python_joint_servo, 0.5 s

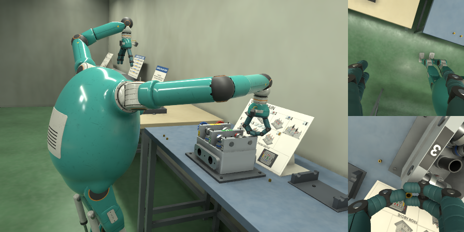R joints 91 86 -77 80 103 -90 -97, 489 -469 1033, 1 0 -100, -35 94 0, 0, tips 0 -8 128, 12 4 130, -12 4 130. L joints 168 99 -128 94 -60 113 -67, 337 430 1255, 0 0 -100, 0 -100 0, 126, tips 0 75 145, 12 -74 147, -12 -74 147. Torso joints 477. Base. Camera -558 -1203 1400, 61 76 -24, 79 -61 7
right.servo_j([1.593, 1.504, -1.349, 1.390, 1.792, -1.573, -1.686])
right.gripper.move(0.000)
right.move_thumb(0.000, -0.008, 0.128)
right.move_index(0.012, 0.004, 0.130)
right.move_middle(-0.012, 0.004, 0.130)
left.servo_j([2.934, 1.719, -2.241, 1.644, -1.055, 1.975, -1.161])
left.gripper.move(0.126)
left.move_thumb(0.000, 0.075, 0.145)
left.move_index(0.012, -0.074, 0.147)
left.move_middle(-0.012, -0.074, 0.147)
torso.move(0.477)
base.move(0.000, 0.000, 0.000)

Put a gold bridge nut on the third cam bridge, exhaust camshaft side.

right.servo_j([1.604, 1.510, -1.375, 1.399, 1.807, -1.563, -0.625])
right.move_thumb(0.000, -0.006, 0.126)
right.move_index(0.012, 0.002, 0.129)
right.move_middle(-0.012, 0.001, 0.129)
left.servo_j([2.929, 1.717, -2.243, 1.642, -1.055, 1.971, -1.165])
